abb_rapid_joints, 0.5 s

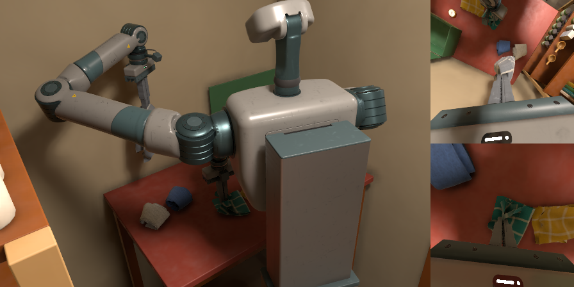R joints 67 -1 -101 106 -115 89 97, 383 116 38, 1 -4 -100, 22 -98 4, 3. L joints 104 58 -81 111 -77 106 -70, 532 346 422, 3 1 -100, -82 57 -2, 2. Torso joints 793. Base. Camera -766 358 980, 85 -17 -50, -23 -97 -7
T_ROB_R: MoveAbsJ [66.8,-0.7,-101.4,105.7,-115.4,88.5,97.1], vmax, fine, tool0;
T_ROB_R: g_MoveTo 3.4;
T_ROB_L: MoveAbsJ [104.4,58.4,-80.7,111.3,-76.8,106.3,-69.6], vmax, fine, tool0;
T_ROB_L: g_MoveTo 2.2;
Set_torso [793.4];
Set_base [0.0,0.0,0.0];

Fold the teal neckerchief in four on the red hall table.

T_ROB_R: MoveAbsJ [69.0,1.9,-98.4,110.5,-113.2,89.3,98.0], vmax, fine, tool0;
T_ROB_R: g_MoveTo 1.0;
T_ROB_L: g_MoveTo 5.8;
